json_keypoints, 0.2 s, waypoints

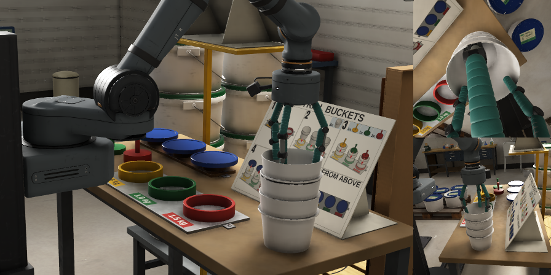R 513 -198 190, 1 0 -100, 0 -100 0, 101. Base. Camera -448 -1280 606, 55 80 -25, 83 -56 2
{"arm": {"points": [512.5, -197.9, 310.2, 513.2, -137.1, 190.3, 513.1, -258.4, 190.0]}, "base": [0.0, 0.0, 0.000]}

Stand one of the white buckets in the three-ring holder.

{"arm": {"points": [512.5, -197.9, 330.1, 513.2, -137.1, 210.2, 513.2, -258.4, 210.0]}}
